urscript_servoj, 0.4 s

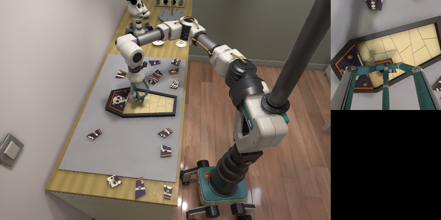R joints 96 68 -84 103 -89 97 99, 495 -320 77, 1 0 -100, -45 89 -1, 5, tips 0 -9 198, 9 5 199, -7 4 198. Torso joints 291. Base. Camera 404 399 920, -4 -59 -80, -100 7 -1
servoj([1.6837, 1.1817, -1.4676, 1.8000, -1.5487, 1.6860, 1.7266])
rq_move(247)
set_thumb([0.000, -0.009, 0.198])
set_index([0.009, 0.005, 0.199])
set_middle([-0.007, 0.004, 0.198])
set_torso([0.291])
set_base([0.000, 0.000, 0.0000])

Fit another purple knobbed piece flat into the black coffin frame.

servoj([1.6544, 1.4568, -1.4168, 2.1771, -1.4916, 1.6940, 1.7883])
rq_move(227)
set_thumb([0.000, 0.008, 0.191])
set_index([-0.016, -0.009, 0.187])
set_middle([0.018, -0.010, 0.186])
